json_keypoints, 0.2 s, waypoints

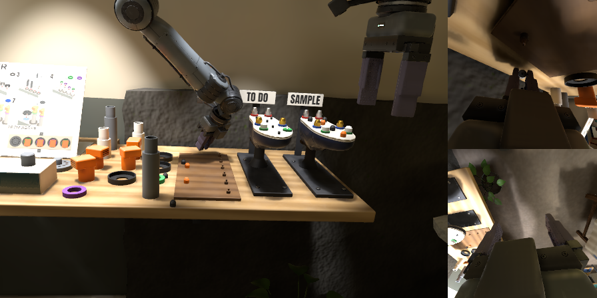R 525 -101 286, 0 0 -100, 0 -100 0, 94. L 279 538 31, -35 44 -83, -78 -62 0, 17. Base. Camera 239 -600 345, 10 96 -27, 99 -8 6
{"right": {"points": [524.9, -100.6, 405.5, 524.9, -43.6, 285.5, 524.9, -157.6, 285.5]}, "left": {"points": [320.9, 485.5, 130.5, 264.8, 526.8, 31.2, 293.4, 549.6, 31.2]}, "base": [0.0, 0.0, 0.000]}

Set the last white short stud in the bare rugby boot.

{"left": {"points": [320.9, 485.5, 127.5, 267.3, 528.9, 28.2, 290.8, 547.5, 28.2]}}
